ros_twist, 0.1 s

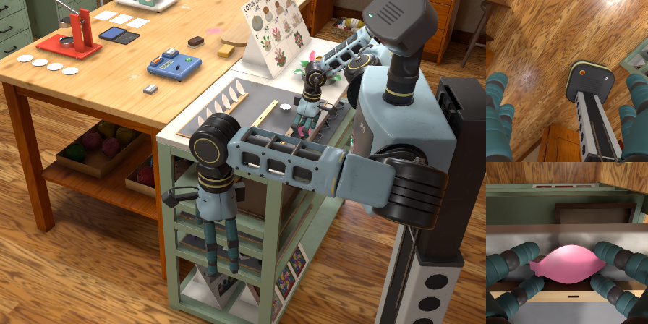R 179 -522 867, 7 -3 -100, 42 91 0, 47, tips 19 -32 116, 19 31 116, -19 31 116, -19 -31 116. L 431 348 1190, 0 0 -100, 24 -97 0, 112, tips 19 66 131, 19 -66 131, -19 -66 131, -19 66 131. Base. Camera 393 1105 1918, -1 -81 -59, -100 -1 3

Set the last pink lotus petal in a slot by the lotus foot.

right_twist: {linear: {x: 0.000, y: 0.005, z: -0.012}, angular: {x: 0.00, y: 0.00, z: 0.00}}
right_gripper: {position: 0.041}
right_thumb: {thumb_x: 0.000, thumb_y: 0.018, thumb_z: -0.012}
right_index: {index_x: 0.000, index_y: 0.000, index_z: 0.000}
right_middle: {middle_x: 0.000, middle_y: 0.000, middle_z: 0.000}
right_ring: {ring_x: 0.000, ring_y: 0.000, ring_z: 0.000}
left_twist: {linear: {x: 0.000, y: 0.000, z: 0.000}, angular: {x: 0.00, y: 0.00, z: 0.00}}
left_gripper: {position: 0.112}
left_thumb: {thumb_x: 0.000, thumb_y: 0.000, thumb_z: 0.000}
left_index: {index_x: 0.000, index_y: 0.000, index_z: 0.000}
left_middle: {middle_x: 0.000, middle_y: 0.000, middle_z: 0.000}
left_ring: {ring_x: 0.000, ring_y: 0.000, ring_z: 0.000}
cmd_vel: {linear: {x: 0.000, y: 0.000}, angular: {z: 0.00}}
